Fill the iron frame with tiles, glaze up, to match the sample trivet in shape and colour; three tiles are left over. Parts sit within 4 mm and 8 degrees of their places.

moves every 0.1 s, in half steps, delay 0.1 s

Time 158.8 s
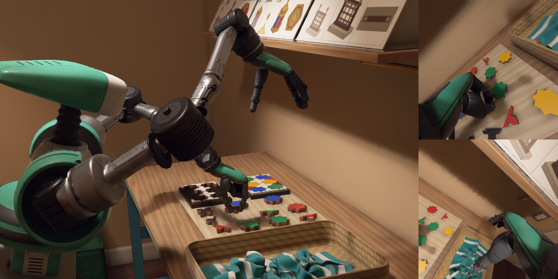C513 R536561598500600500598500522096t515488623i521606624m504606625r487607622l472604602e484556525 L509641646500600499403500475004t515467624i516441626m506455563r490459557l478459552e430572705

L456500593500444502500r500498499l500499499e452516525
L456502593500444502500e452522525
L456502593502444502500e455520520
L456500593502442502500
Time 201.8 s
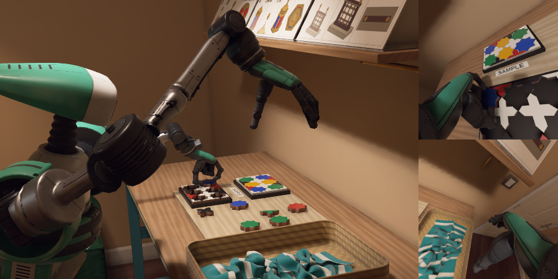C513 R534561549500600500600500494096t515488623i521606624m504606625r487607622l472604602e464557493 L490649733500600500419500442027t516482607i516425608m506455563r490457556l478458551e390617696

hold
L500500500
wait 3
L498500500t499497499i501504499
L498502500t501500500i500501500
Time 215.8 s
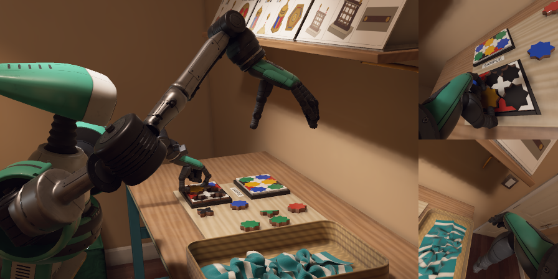C513 R534561549500600500600500494096t515488623i521606624m504606625r487607622l472604602e463557493 L479649715500600500418500443026t516481607i516424608m506455562r490457556l478458551e378624687

hold
hold
hold
hold
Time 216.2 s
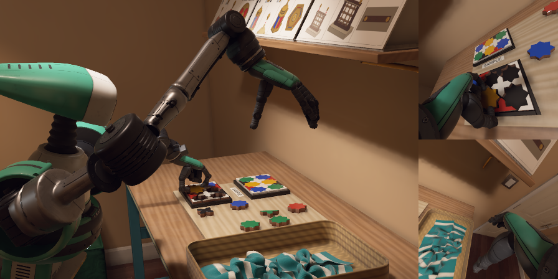C513 R534561549500600500600500494096t515488623i521606624m504606625r487607622l472604602e463557493 L479649715500600500418500443026t517481607i516424608m506455562r490457556l478458551e378624687

hold
L498498502495500495500
L498496502488500488500
L498496500483500485500
L500496500481500483500
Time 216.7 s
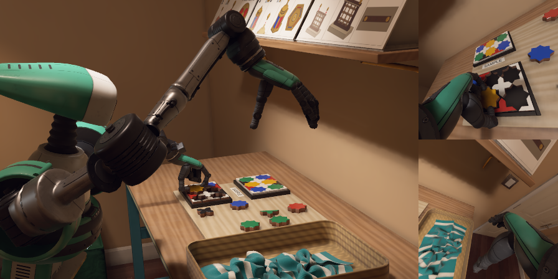C513 R534561549500600500600500494096t515488623i521606624m504606625r487607622l472604602e463557493 L479648715505600494418501442026t517481607i516424608m506455562r490457556l478458551e378626686

L500498500481500485500
L498498500486498490500
L498498500493500495500
hold
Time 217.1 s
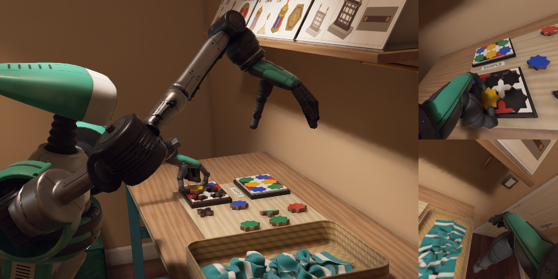C513 R534561549500600500600500494096t515488623i521606624m504606625r487607622l472604602e463557493 L479648714514597482419501442026t517481607i516424608m506455562r490457556l478458551e377630682

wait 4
L500500500
L500502500
L500506500
L500510500
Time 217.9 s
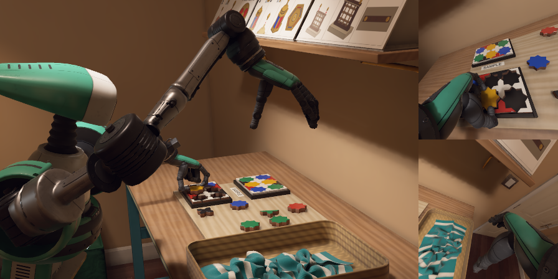C513 R534561549500600500600500494096t515488623i521606624m504606625r487607622l472604602e463557493 L479648714514597482418501442026t517481607i516424608m506455562r490457556l478458551e377630682

L500510500
L500506500
hold
hold
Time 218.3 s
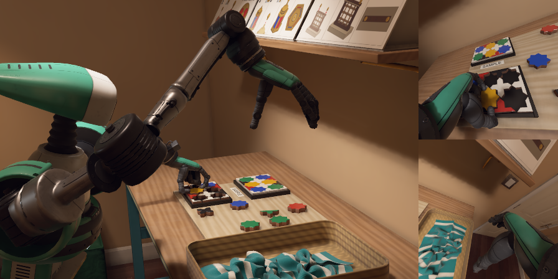C513 R534561549500600500600500494096t515488623i521606624m504606625r487607622l472604602e463557493 L479650714515597482418501442026t517481607i516424608m506455562r490457556l478458551e376630682

L500500500
L500502500t500498499i501503499
Lt500501500i500499500
Lt499501500
Lt499502501i500498500
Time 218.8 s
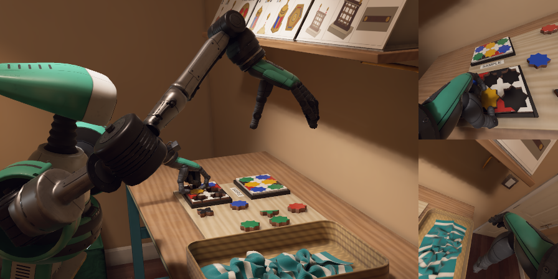C513 R534561549500600500600500494096t515488623i521606624m504606625r487607622l472604602e463557493 L480650714515597482418501442027t517481606i516424608m506455562r490457556l478458551e376631682

Lt499502501i500498500
Lt499502501
hold
Lt499502501
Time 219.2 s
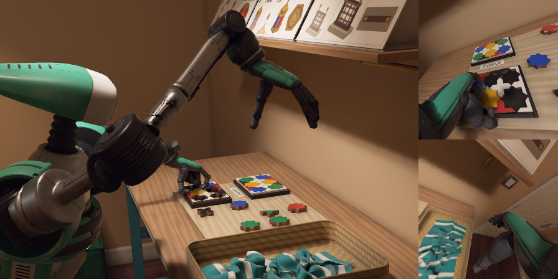C513 R534561548500600500600500494096t515488623i521606624m504606625r487607622l472604602e463557493 L480650714515597482418501442029t516483607i516422608m506455562r490457556l478458551e377630682

hold
L498498500t500503502i499498502
L498484500t500504502
L501474496t501503502
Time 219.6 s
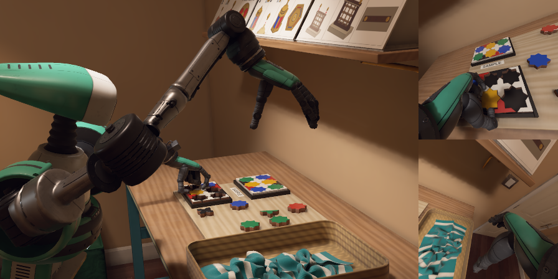C513 R534561549500600500600500494096t515488623i521606624m504606625r487607622l472604602e463557493 L479650714514597482418501442032t515485608i516421609m506455562r490457556l478458551e377630682

L509478482502498500500t500501500m500501504r500501502l500501501
L518488466502498502500t500499499i500501499m500502507r500502506l501502505
L527492448505500503500m500502507r500501505l500501504
L537494432505500503500m500500506l501501506e518484521
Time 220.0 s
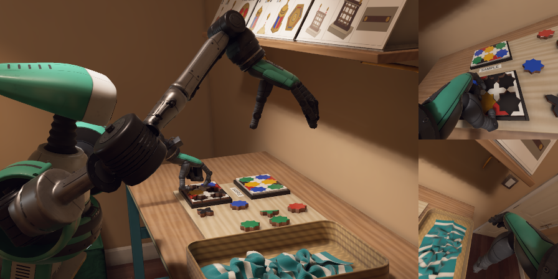C513 R534561549500600500600500494096t515488623i521606624m504606625r487607622l472604602e463557493 L482646709514598483419501441032t516486609i515421609m506457568r490459560l478460554e378630683

L544496419505498505500m500499505r500500502
L549498410507498505500r500500502l501501504
L550498406507498505500r500500502l500500502
L550498406505498505500r500500502
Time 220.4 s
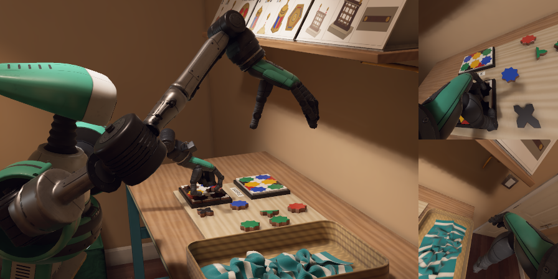C513 R534561549500600500600500494096t515488623i521606624m504606625r487607622l472604602e463557493 L492646691510599488420501441032t516485608i516421609m506456574r490459563l479461559e384626689

L552498405505498505500r500500502e586446552
L552496407507500505500e602428549
L550498406507500507500r500501501e615408542
L550496406505498505500
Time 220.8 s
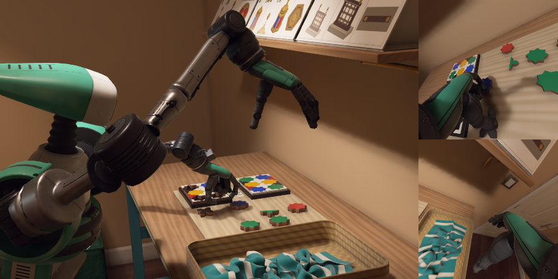C513 R534561549500600499600500494096t515488623i521606624m504606625r487607622l472604602e464557493 L503645671506600493420501440032t516485608i516421609m506456574r490459565l478461559e403615700

L550498408505498505500r500501501
L549500412505498505500
L544504419505498503500e622382456
L536508429505500503500
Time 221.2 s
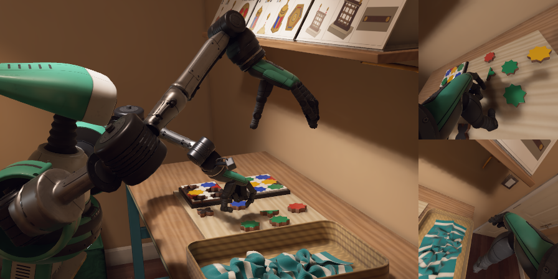C513 R534561549500600499600500494096t515488623i521606624m504606625r487607622l472604602e463557493 L513646651502600498421500439032t516485608i516421609m506456574r490460566l478461559e432586701

L527514446
L518514466500500502500
L507510484
hold
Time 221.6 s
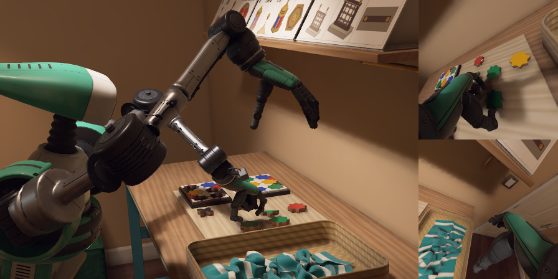C513 R534561548500600500600500494096t515488623i521606624m504606625r487607622l472604602e463557493 L519649641499600500421500438032t516485608i516421609m506456574r490460566l478461559e449573691

L500498500
hold
hold
L500506500500504500500
L498516502500506500500
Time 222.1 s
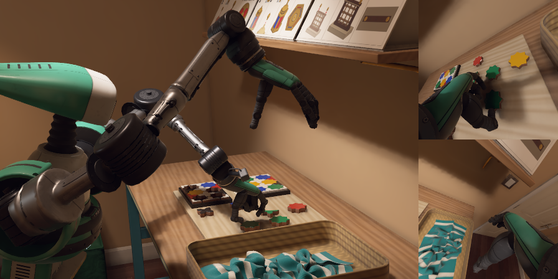C513 R534561549500600500600500494096t515488623i521606624m504606625r487607622l472604602e463557493 L519649641500600500421500438032t516485608i516421609m506456574r490460566l478461559e450573691

L498520502
L500520500500502500500t500498498i500503499
L500512500t501495498i501505499
L500504500
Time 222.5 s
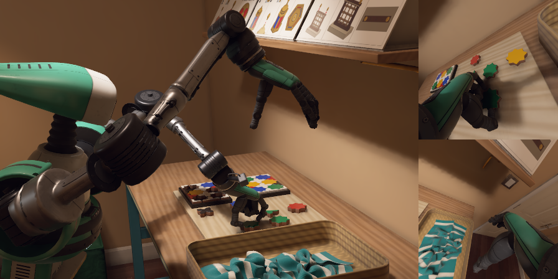C513 R534561549500600500600500494096t515488623i521606624m504606625r487607622l472604602e463557493 L519653641499600500419499441031t516485608i516422609m506456574r490460566l478461559e451574691

Lt500501501i501505500
Lt500499499i500502499
Lt500496499i500504498m500500499r500500498l501500499
Lt500492498i500505498m500500497r500500497l501500497
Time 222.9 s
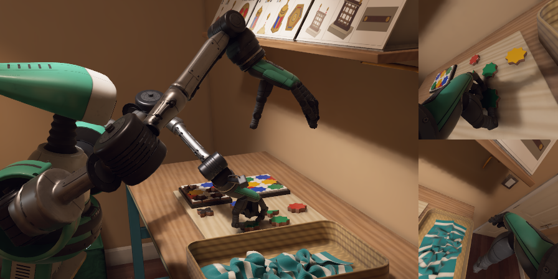C513 R534561549500600500600500494096t515488623i521606624m504606625r487607622l472604602e463557493 L519654641500600500419500441027t516483607i517426608m506456574r490460566l478461559e451574691

Li501506498
Li501507498m500500497r500500497l501500497
L500498500m500500497r500500497
L500484500m500500497l501500498
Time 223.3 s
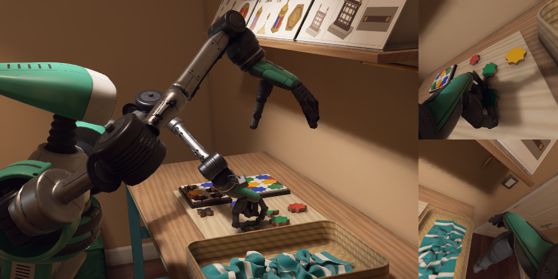C513 R534561548500600500600500494096t515488623i521606624m504606625r487607622l472604602e463557493 L519654641500600500419500441026t516482607i516424608m506456571r490460563l479461556e451574691

L498470502m500500497r500500497l500500498
L492464514
L485464527m500500497r500499497l500500498
L476468545
